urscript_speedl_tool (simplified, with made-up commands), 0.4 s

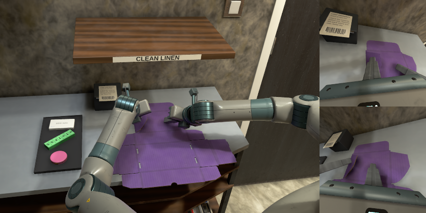R 80 808 1012, -43 66 61, 89 41 19, 0. L -41 797 1015, 13 70 70, 92 -35 18, 0. Base. Camera 827, 4 59 81, 100 -6 0

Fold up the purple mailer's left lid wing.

right: speedl(in_tool([0.042, -0.016, -0.045, -0.01, 0.00, -0.02]), a=5)
right: rq_move(255)
left: speedl(in_tool([-0.033, 0.019, 0.035, -0.02, 0.00, -0.02]), a=5)
left: rq_move(255)
set_base([0.000, 0.001, 0.005])
